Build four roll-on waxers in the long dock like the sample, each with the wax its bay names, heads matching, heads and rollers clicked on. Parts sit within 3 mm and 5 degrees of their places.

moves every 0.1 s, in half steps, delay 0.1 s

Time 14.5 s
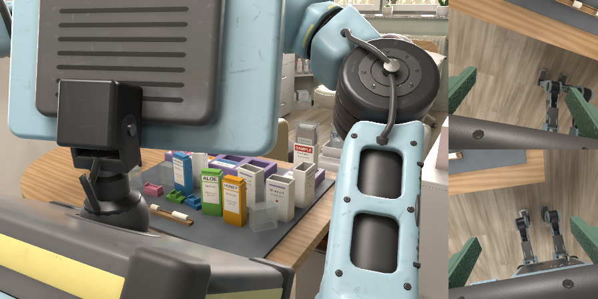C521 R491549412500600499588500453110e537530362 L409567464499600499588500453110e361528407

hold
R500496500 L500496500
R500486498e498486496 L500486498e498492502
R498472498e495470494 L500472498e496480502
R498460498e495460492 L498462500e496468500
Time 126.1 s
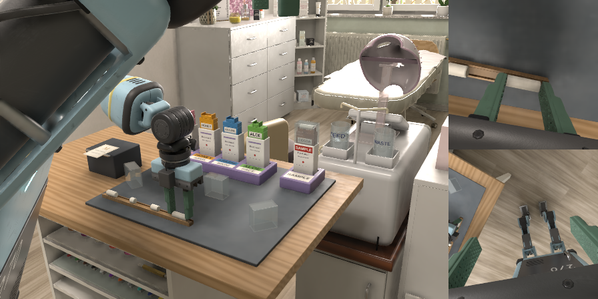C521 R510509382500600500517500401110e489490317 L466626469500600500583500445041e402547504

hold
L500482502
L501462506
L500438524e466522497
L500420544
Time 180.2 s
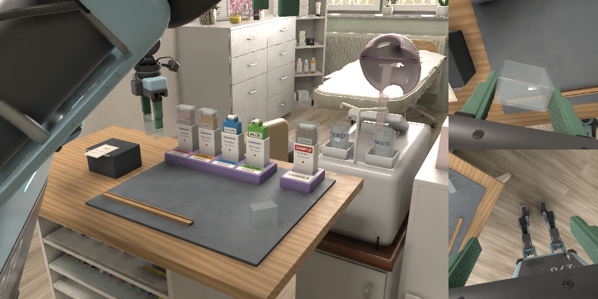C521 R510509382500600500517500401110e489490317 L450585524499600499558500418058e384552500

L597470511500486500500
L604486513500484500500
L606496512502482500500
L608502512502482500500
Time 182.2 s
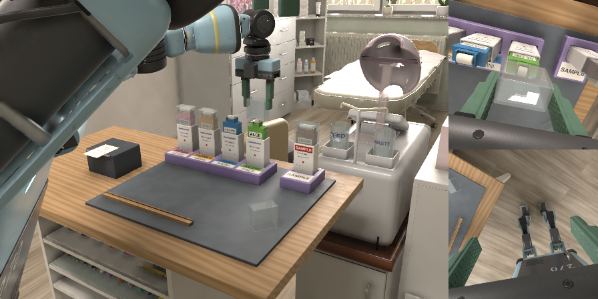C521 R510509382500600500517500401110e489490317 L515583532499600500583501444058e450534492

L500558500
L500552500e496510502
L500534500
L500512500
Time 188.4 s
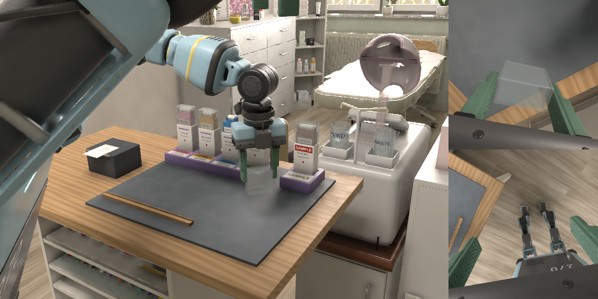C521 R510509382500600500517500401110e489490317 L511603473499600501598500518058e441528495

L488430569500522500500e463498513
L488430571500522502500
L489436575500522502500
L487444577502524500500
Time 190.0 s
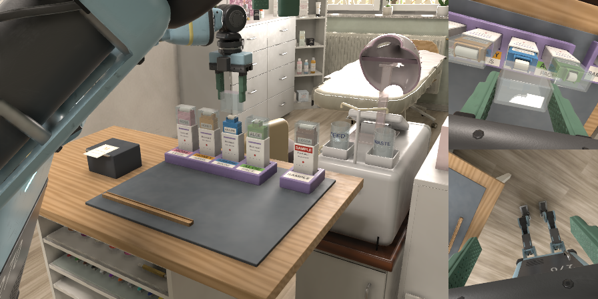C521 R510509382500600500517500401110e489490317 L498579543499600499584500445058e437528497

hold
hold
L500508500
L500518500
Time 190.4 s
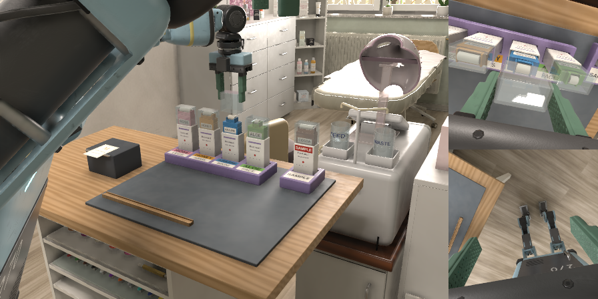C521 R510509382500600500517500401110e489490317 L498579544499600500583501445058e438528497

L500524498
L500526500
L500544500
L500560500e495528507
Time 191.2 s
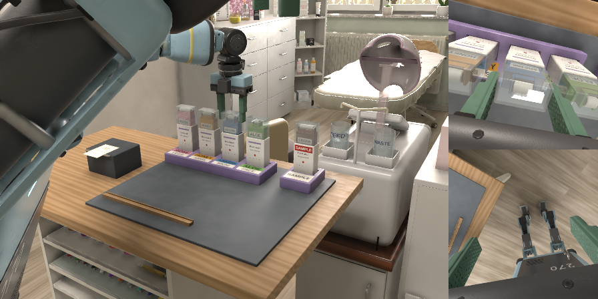C521 R510509382500600500517500401110e489491317 L498595544499600500583501445058e436534498

hold
hold
L500500500500500500508
hold
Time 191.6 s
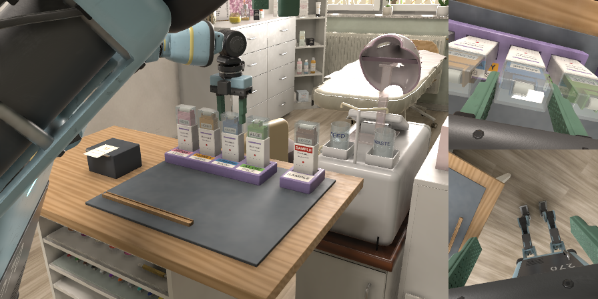C521 R510509382500600500517500401110e489491317 L498595544499600500583501445063e436534498

hold
hold
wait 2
L500488500
L500472500
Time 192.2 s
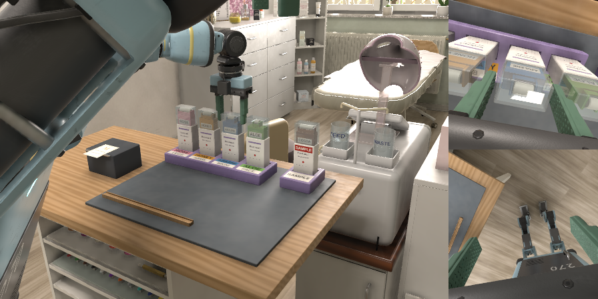C521 R510509382500600500517500401110e489491317 L498594544499600500583501445066e436534499

L500446498
L497426494
L486424479
L474434460
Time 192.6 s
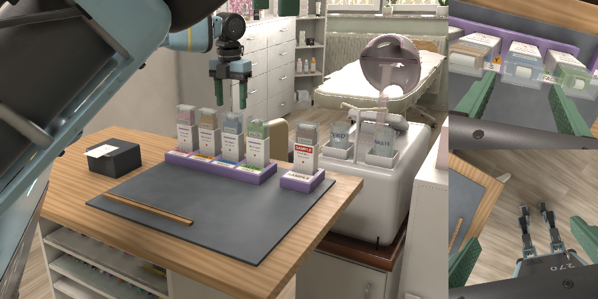C521 R510509382499600500517500401110e489491317 L497580541499600500583501445066e433529498

L461458443
L454482432
L449496424
L449500422
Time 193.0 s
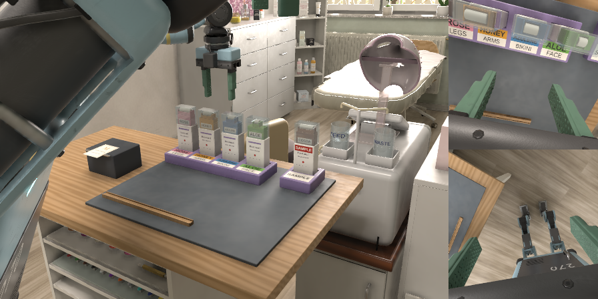C521 R510509382499600500517500401110e489491317 L487574527500600501583501444066e416531502

L449500424
L451500428
L463502445
L477502466
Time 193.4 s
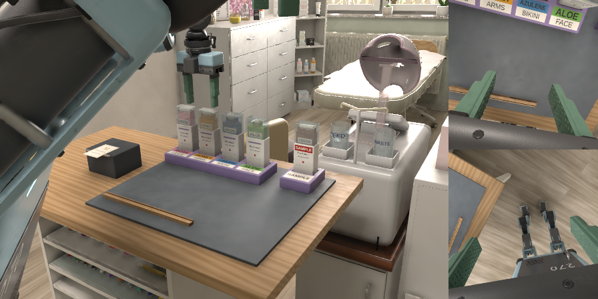C521 R510509382499600500517500401110e489491317 L479574513500600501583501444066e406538504

L490502483
hold
hold
hold
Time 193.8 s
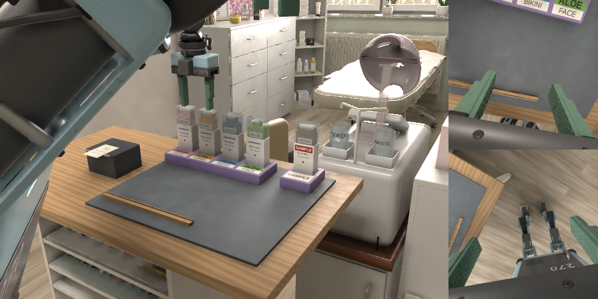C521 R510509382500600500517500401110e489491317 L477574510499600501583501444066e404541504

hold
hold
hold
hold
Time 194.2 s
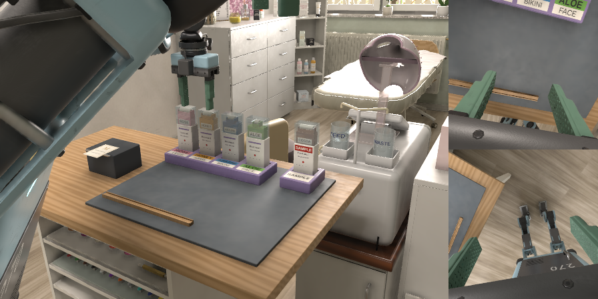C521 R510509382500600500517500401110e489491317 L477574510499600500583501444066e404541504

hold
hold
hold
hold
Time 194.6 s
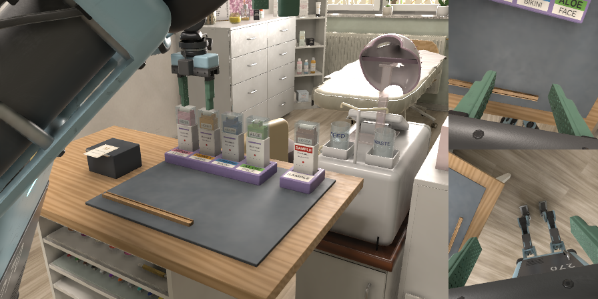C521 R510509382500600500517500401110e489491317 L477574510499600500583501444066e404541504

done
